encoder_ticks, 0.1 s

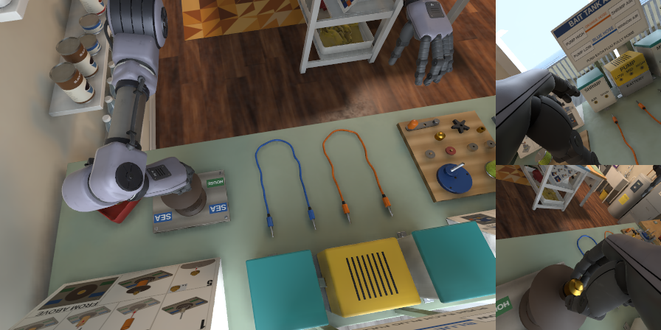R joints 44 13 43 39 -110 -125, 520 -330 152, 1 0 -100, -50 87 0, 21, tips 15 29 125, 22 66 126, 5 65 126, -11 40 66, -27 38 59. L joints -25 4 137 5 -52 5, 395 265 267, 38 -9 -92, -92 -2 -38, 96, tips 15 12 123, 26 -105 124, 5 -106 125, -16 -106 122, -40 -102 103. Torso joints 761. Base. Camera 779 -176 740, -42 5 -91, 19 98 -4
2544,2201,2536,2497,796,624,21,15,29,125,22,66,126,5,65,126,-11,40,66,-27,38,59,1763,2098,3605,2107,1457,2107,96,15,12,123,26,-105,124,5,-106,125,-16,-106,122,-40,-102,103,761,0,0,2048

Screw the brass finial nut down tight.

2414,2254,2757,2641,886,947,3,16,39,121,21,59,124,5,58,123,-11,40,63,-27,38,56,1764,2098,3605,2108,1456,2106,96,15,12,123,26,-105,124,5,-106,125,-16,-106,122,-40,-102,103,761,0,0,2048
